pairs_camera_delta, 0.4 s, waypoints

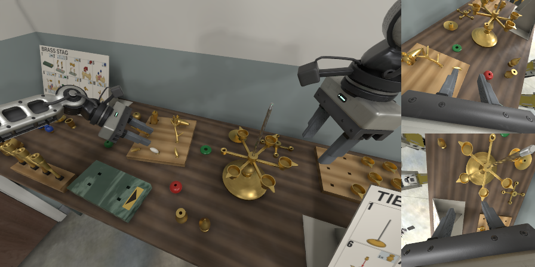R 231 22 324, -6 70 71, 0 -71 70, 56. L -167 8 516, 75 44 49, 5 71 -70, 42. Base. Head 8 45. Camera 528, 0 -71 -71

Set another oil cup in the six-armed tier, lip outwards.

R: position x=+109 y=+17 z=+57 rotation rx=+0.9 ry=+20.3 rz=+26.6 | L: position x=+0 y=+0 z=+0 | base forward=+0 left=+0 turn_left=+0.0
